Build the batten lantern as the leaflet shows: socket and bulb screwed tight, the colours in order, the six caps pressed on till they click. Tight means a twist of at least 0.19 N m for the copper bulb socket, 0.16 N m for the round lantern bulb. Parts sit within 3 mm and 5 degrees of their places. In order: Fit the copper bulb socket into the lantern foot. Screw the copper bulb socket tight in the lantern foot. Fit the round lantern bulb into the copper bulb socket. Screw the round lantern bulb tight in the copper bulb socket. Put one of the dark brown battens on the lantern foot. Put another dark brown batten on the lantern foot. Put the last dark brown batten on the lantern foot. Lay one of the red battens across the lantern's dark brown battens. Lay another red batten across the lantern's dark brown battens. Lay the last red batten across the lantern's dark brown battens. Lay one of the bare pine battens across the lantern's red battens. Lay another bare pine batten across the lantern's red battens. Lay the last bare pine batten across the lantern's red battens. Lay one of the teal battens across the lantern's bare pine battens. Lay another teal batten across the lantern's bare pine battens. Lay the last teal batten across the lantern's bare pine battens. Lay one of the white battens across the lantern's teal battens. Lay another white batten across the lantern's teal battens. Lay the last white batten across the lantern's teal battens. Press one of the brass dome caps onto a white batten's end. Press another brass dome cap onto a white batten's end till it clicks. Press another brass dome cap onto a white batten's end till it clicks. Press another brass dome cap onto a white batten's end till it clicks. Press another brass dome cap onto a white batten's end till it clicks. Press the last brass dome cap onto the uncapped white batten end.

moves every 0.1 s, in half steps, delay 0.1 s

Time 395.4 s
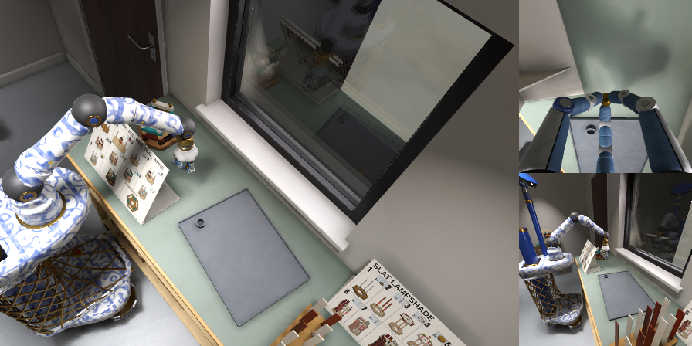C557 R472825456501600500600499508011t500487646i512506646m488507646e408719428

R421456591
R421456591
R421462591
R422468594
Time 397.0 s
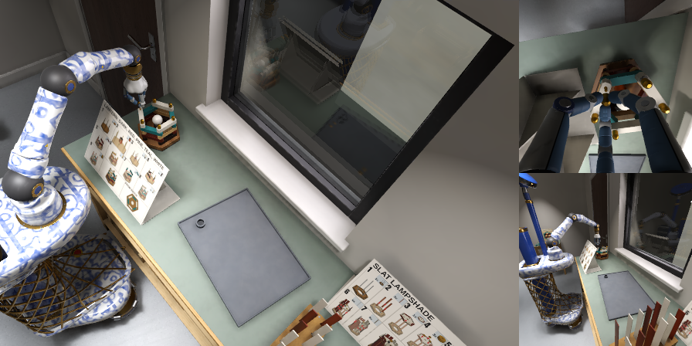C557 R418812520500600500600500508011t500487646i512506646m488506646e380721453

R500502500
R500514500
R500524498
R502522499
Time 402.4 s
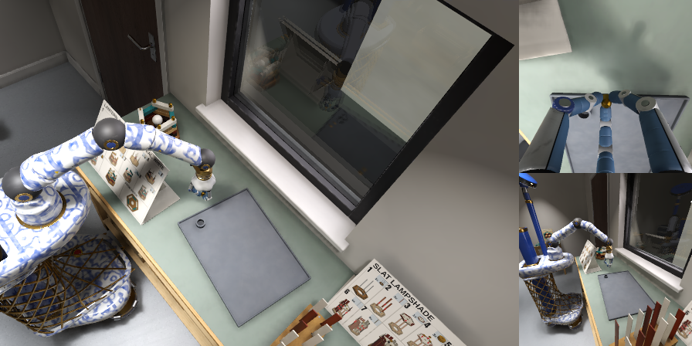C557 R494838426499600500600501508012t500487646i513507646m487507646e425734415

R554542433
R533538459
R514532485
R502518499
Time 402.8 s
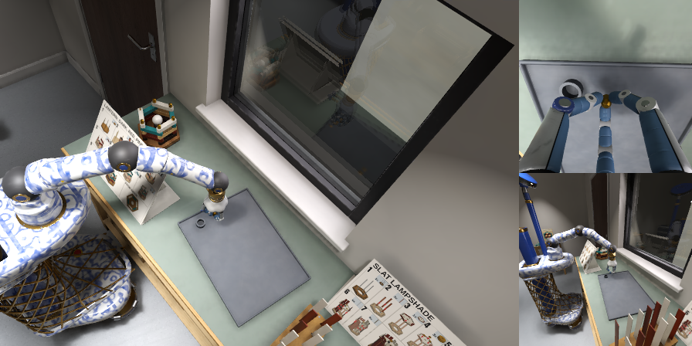C557 R506847411499600501600501508012t500487646i512507646m487507646e433748407

hold
hold
hold
R502506500
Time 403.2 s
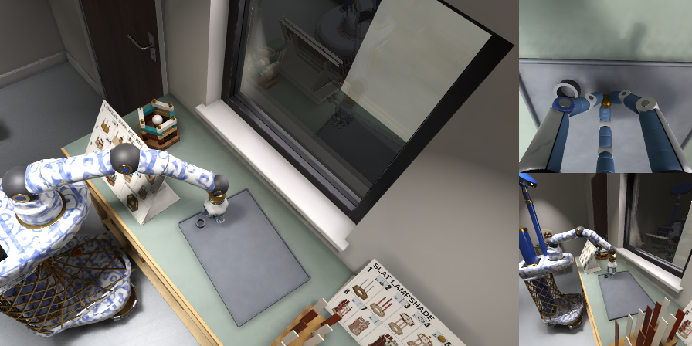C557 R506850411500600500600500508012t500487646i512507646m487507646e434749407

R502510500
R500512500
R500512500
R500508500
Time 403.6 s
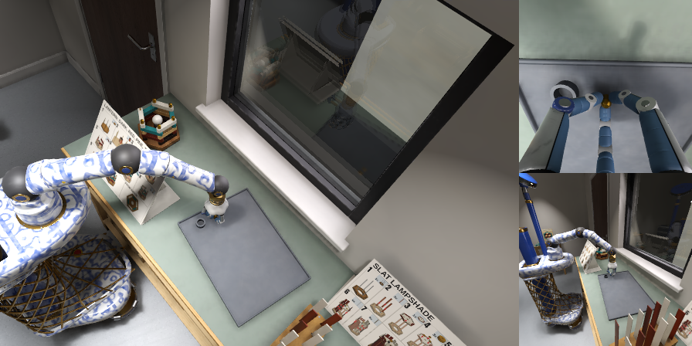C557 R506852411500600500600500508012t500487646i512507646m487507646e434750407

hold
hold
hold
Rt500501500i497498499m503499499
Rt500499500i499500500m501500500
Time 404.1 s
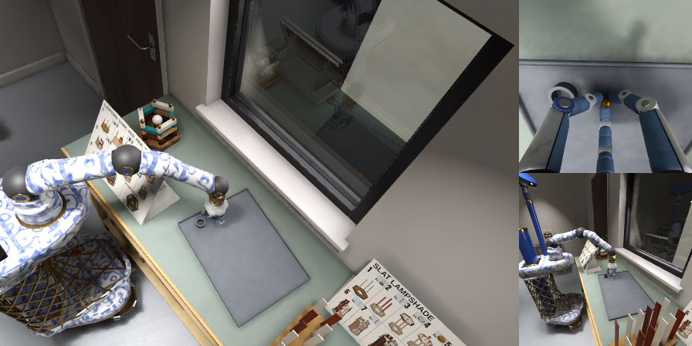C557 R506853411500600500600500508012t500487646i512507646m487507646e435751407

Ri501501500m499501500
Rt500498500i501501500m498501500
Rt500498500i502501500m498501500
hold
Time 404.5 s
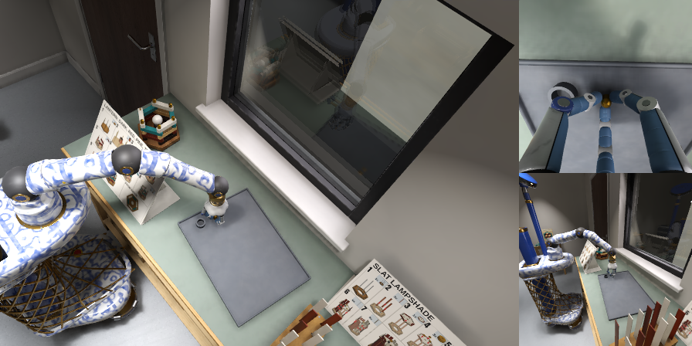C557 R506853411500600500600500508015t500485646i514508646m486508647e435751407

hold
Rt500498500m499501500
hold
Ri501501500
Rt500499501
hold
hold
Rt500498500i502501500m498501500
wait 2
Rt500499500
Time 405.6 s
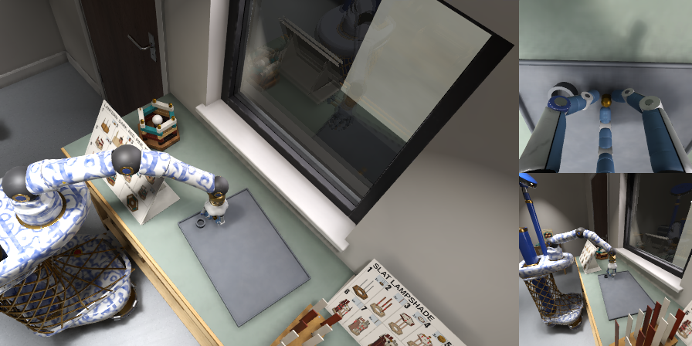C557 R506853411500600500600500508024t500480647i517510646m483510647e435751407

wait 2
R500498502t500502499i498499499m503499499
R501496502t500506498i494496497m507496497
Rt500502499i499499499m502499499
R500498500t500503499i496498499m504498498
Rt500498501i502501502m497502502
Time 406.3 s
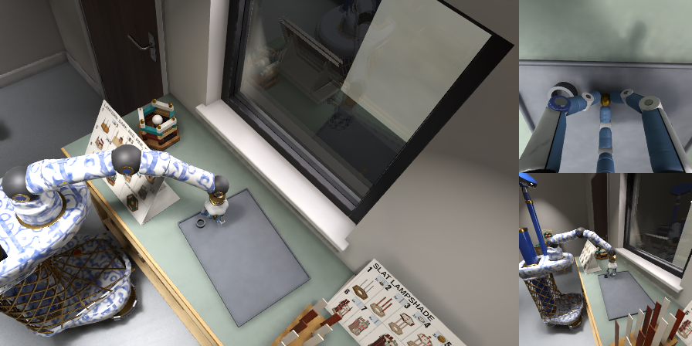C557 R506852411500600500600500508016t500484645i514508645m487508645e435751407

hold
hold
Rt500501500i499499500m501499500
Rt500504500i496498500m504497500
Rm505497500
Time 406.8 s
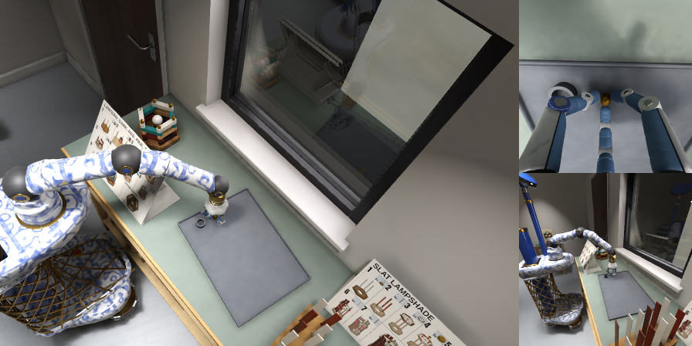C557 R506852411500600500600500508020t500482646i516509646m484509647e435751407

Rt500504500i496498500m504498500
Ri498499500m501500499
Rt500503499i496498498m505497497
Rt500505497i492495495m509495495
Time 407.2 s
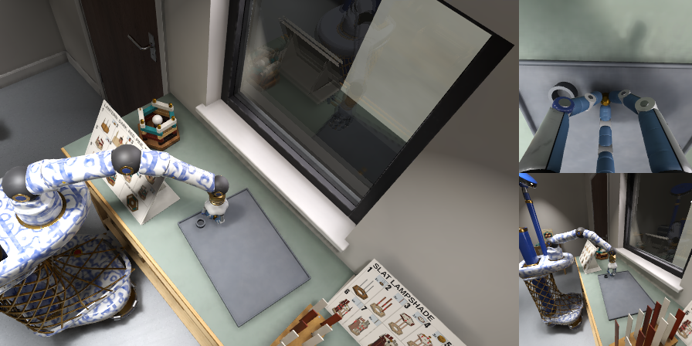C557 R506852411500600500600500508013t500486647i513507647m487507647e435751407

Rt500503498i494497497m506496497
hold
Ri495498498m505497498
hold
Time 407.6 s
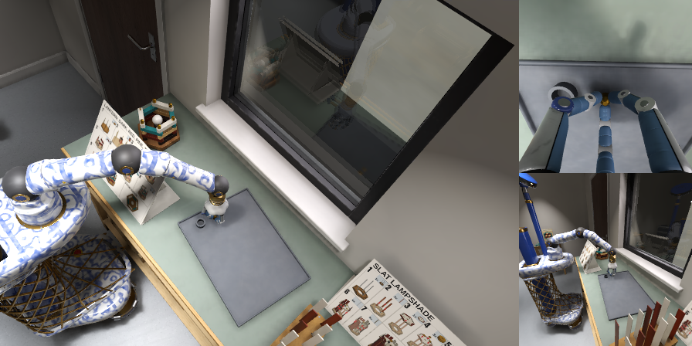C557 R506852411500600500600500508012t500486646i512507646m488506646e435751407

hold
R500496500
R498478501
R492458508
R474446530498500500500
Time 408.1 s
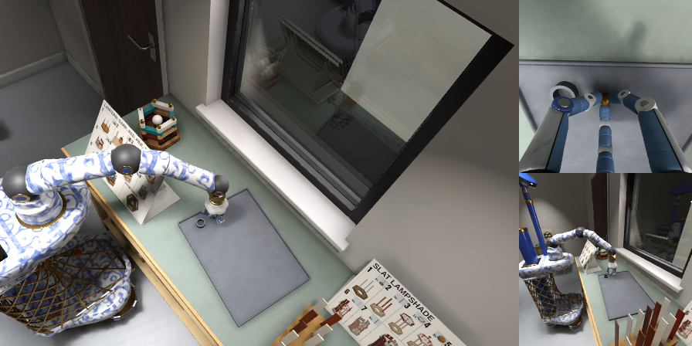C557 R506850412500600500600500508012t500486646i512507646m488506647e434749407

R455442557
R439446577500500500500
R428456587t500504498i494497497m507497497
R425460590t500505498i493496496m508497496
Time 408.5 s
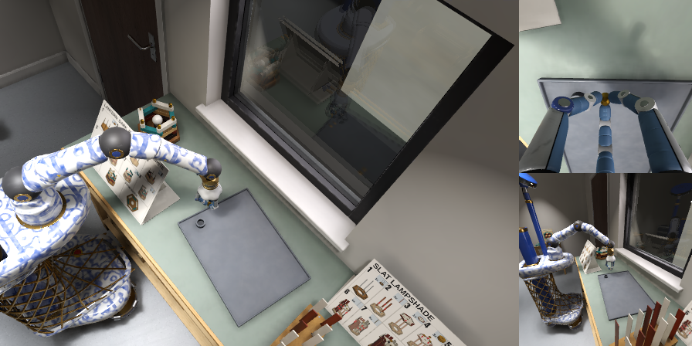C557 R497838423501600500600499508012t500486646i512507646m488506647e426735414

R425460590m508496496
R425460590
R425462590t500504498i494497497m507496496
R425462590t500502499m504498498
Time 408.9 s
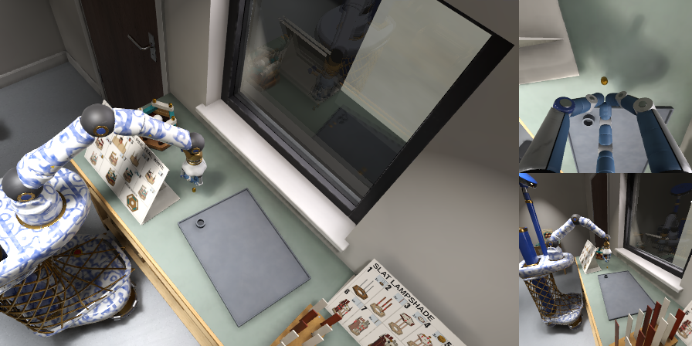C557 R481830443501600500600499508001t500490644i507504644m493504644e414723423

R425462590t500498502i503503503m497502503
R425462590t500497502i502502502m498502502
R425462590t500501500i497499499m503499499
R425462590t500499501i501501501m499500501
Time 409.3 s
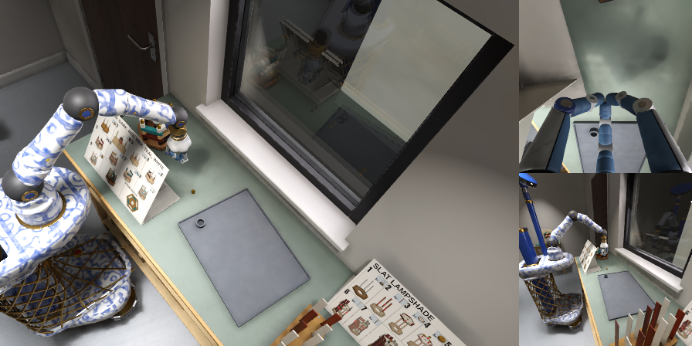C557 R465821463501600500600499508004t500489646i509505645m492504646e402716430

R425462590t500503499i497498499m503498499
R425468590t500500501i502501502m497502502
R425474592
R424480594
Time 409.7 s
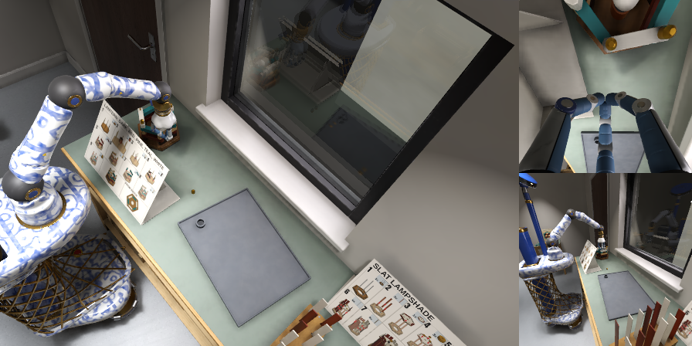C557 R448813483501600500600499508002t500490646i508504645m493504646e392713436

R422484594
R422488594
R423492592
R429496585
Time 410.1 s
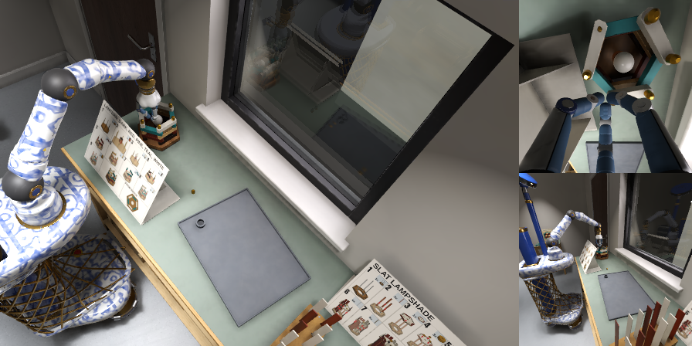C557 R432809504501600499600499508006t500489646i509505647m490506647e385715445

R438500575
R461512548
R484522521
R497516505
